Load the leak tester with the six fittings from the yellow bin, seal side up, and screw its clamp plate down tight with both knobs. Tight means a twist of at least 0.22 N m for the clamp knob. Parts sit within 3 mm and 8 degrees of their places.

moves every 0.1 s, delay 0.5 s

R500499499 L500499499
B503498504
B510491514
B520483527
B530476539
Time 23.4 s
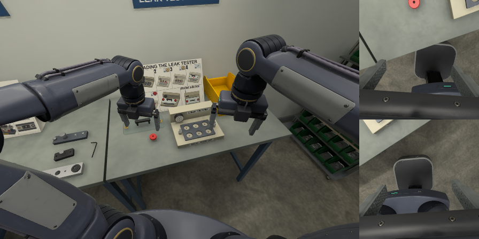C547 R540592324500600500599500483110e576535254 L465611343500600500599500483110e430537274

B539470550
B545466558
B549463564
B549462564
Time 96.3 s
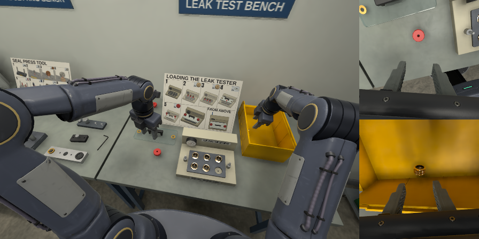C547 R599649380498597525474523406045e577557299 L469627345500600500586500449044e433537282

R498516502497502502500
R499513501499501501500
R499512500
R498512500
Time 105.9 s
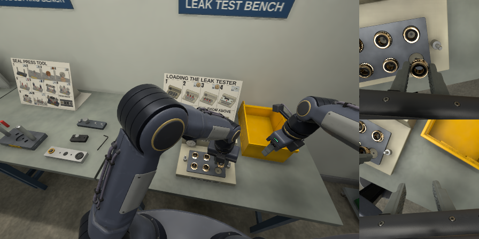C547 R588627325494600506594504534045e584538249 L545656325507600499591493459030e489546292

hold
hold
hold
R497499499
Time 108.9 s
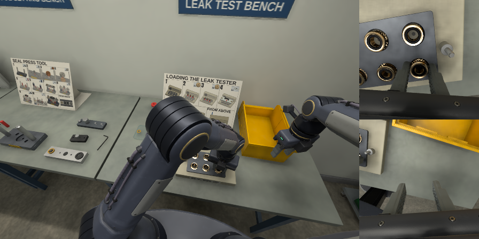C547 R594627322500600501599500517045e584538251 L544666324500600500591500459030e499552292

L495473502
L489462507
L480458514500498500500
L468464522500497500500
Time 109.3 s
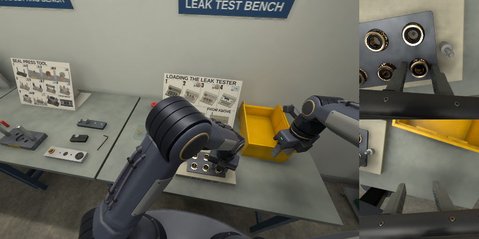C547 R594627322500600501599500517045e584538251 L544666324500600500591500459039e499552292

L459475529500497501540
R499499500 L454487533500496501540
L451494535500496500540
L451497535500496500540
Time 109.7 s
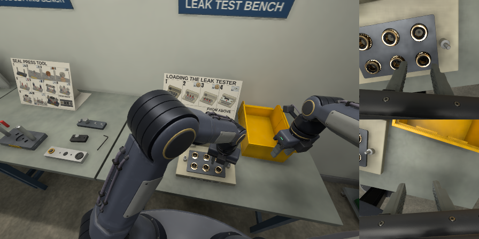C547 R594627322500600501599500517045e584538251 L542653327501600500591500459039e493547290

L451499535500496500540e482501513
L452499534500496500540
L452499533500496500527
L451499535500496501500
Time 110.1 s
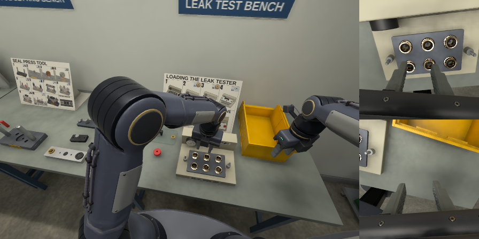C547 R595627323500600501599500517045e584538251 L524644340500600500593500465047e480542292

L452501534500496501500
L452502534501496500500
L453508533501496500500
L456517532500496500500
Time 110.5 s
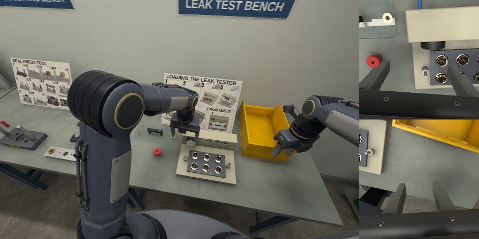C547 R595627323500600501599500517045e584538251 L503644355500600500595500470105e471542298

L462527528500497500500
L469534521501498500500
L480528513501498501500
L491513505
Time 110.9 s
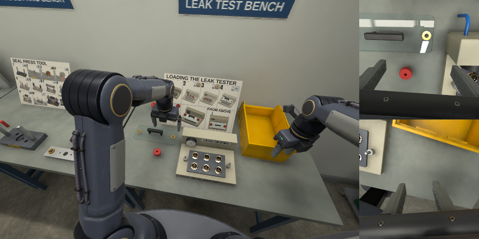C547 R595627322500600501599500517045e584538250 L482644371500600500597500476110e463545305

hold
hold
hold
L500500499
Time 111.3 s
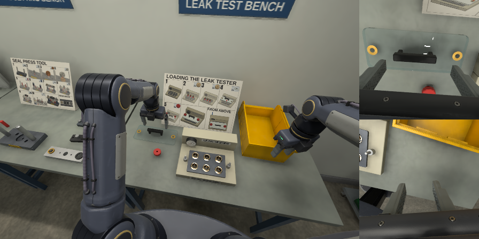C547 R595627322500600501599500517045e584538250 L467657381500600499598500480110e459553316

L500501499
L500504497500500499500
L500509496
L500511496
L500511497
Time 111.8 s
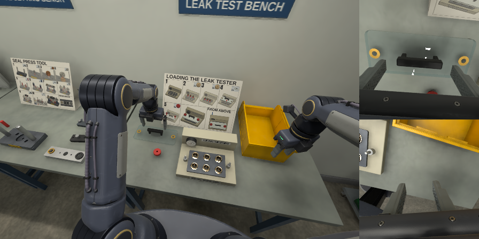C547 R595627322500600501599500517045e584538250 L466659382499600500598501481110e459555319

L500510498
L499510498
L499510499
L500510499
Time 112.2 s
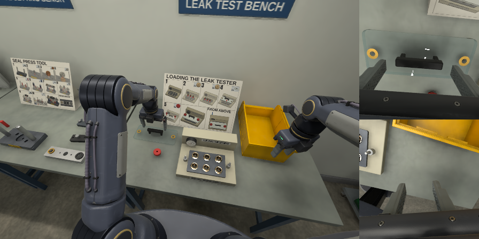C547 R595627322500600501599500517045e584538250 L466661382500600500598500481110e459555319

L500506499
hold
hold
L500499500501500500460
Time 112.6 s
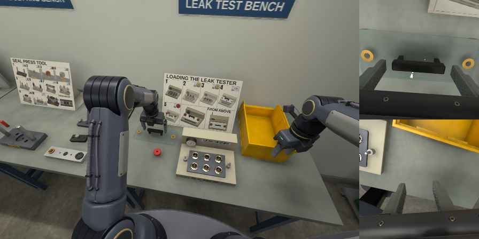C547 R595627322500600501599500517045e584538250 L466666381500600500598500481110e459557321

L500499500501500500460
L500499499500500500460
hold
hold
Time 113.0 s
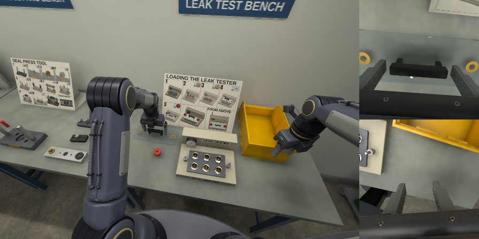C547 R595627322500600501599500517045e584538250 L466669381500600500598500481110e460559322

L499499499500500499460
L499499499500500499490
L499500499500500500490
L500498499500500500490
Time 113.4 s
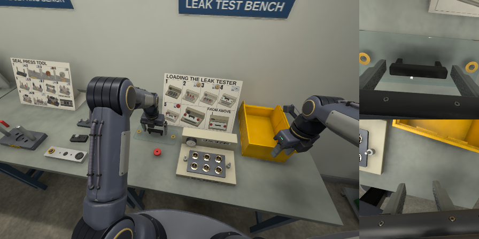C547 R595627322500600501599500517045e584538250 L466669381500600500598500481105e460558322

L500492499
L500484500
L500476500
L500473499
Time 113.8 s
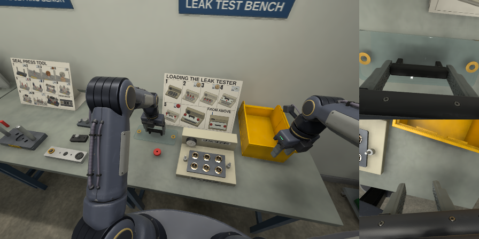C547 R595627322500600501599500517045e584538250 L466669381500600500598500481090e459558322

L499480499
hold
hold
hold
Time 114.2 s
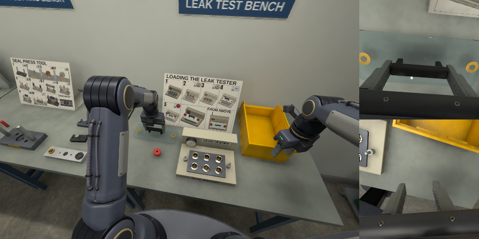C548 R595627322500600500599500517045e584538250 L466665381500600500598500481090e459557321

hold
hold
hold
hold
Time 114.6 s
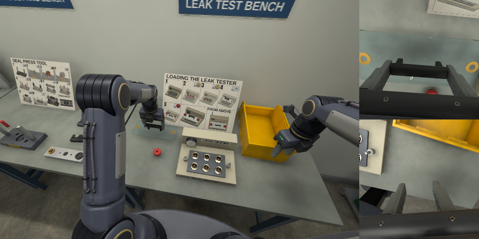C547 R595627322500600500599500517045e584538250 L466658381500600500598500481090e458554318

L500499498
hold
L500498499
hold
L503487497
L507467494
L511451490e502481477
L516444487
L525449481
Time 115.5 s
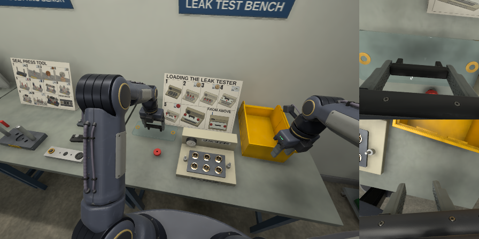C547 R595627322500600501599500517045e584538250 L466659381500600500598500481090e458554318

L534458475
L543472468
L547487465
L550495463
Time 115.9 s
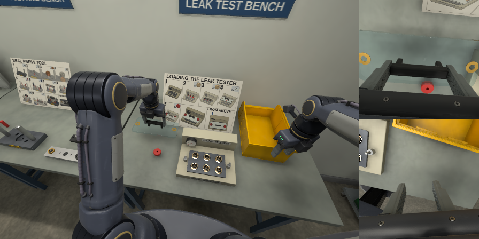C548 R595627322500600500599500517045e584538250 L469647379500600500598500481090e458549311

L550498463500499499500
L550498462
L549499462
L549502464500500500500
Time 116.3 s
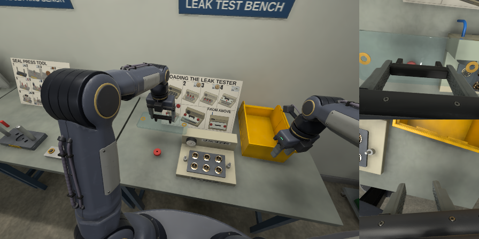C547 R595627322500600500599500517045e584538250 L483629369500600500598500481090e460541299

L549507464e528503489
L543517467
L533531474
L521537483
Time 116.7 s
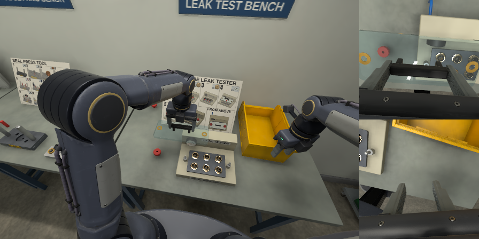C547 R595627322500600500599500517045e584538250 L505629353501600500598500482090e466539292

L509532492
L502521498
L499509500
hold
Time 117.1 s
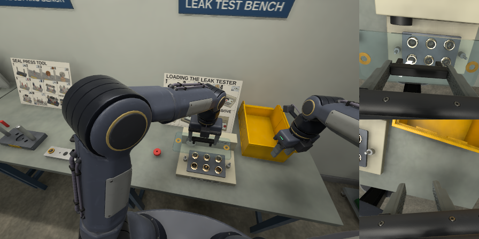C547 R595627323500600500599500517045e584538251 L526633338500600500598500482090e477539287

hold
hold
hold
hold
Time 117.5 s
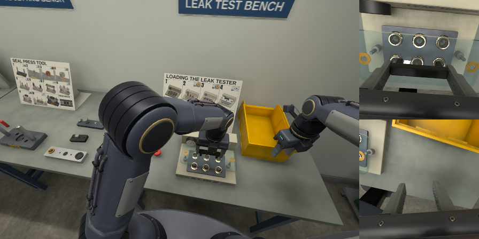C547 R595627323500600501599500517045e584538250 L532647333500600500598500482090e485543289

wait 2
L498501500500499500500
L497506500
L497512499
L499515499
L499514499
L498510499500500501500
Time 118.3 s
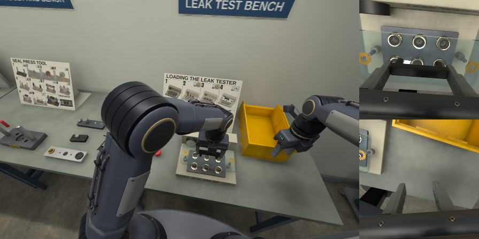C547 R595627323500600501599500517045e584538251 L532648334500600500598500482090e485543290

L499505499
hold
hold
hold
